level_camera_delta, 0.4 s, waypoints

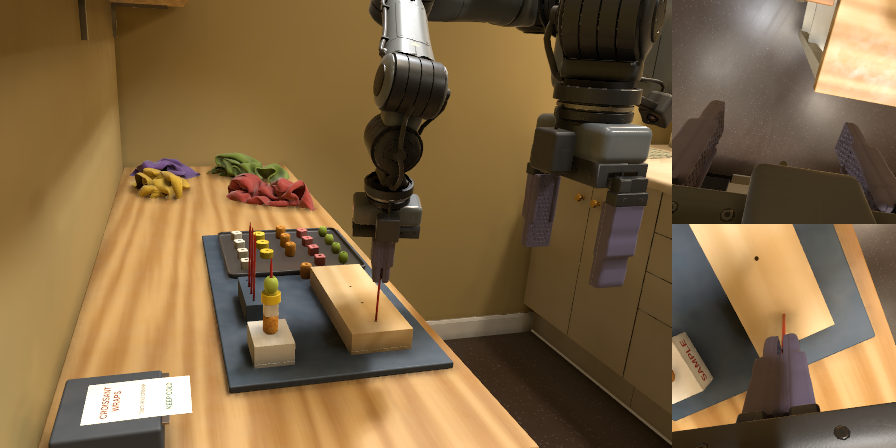R 82 330 827, 0 98 21, 100 0 1, 2. L 226 178 514, 0 100 0, -27 0 96, 94. Base. Camera 471, 1 30 95, 100 -4 0

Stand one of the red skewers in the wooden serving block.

R500501505493500500498 L500500500 B500500500
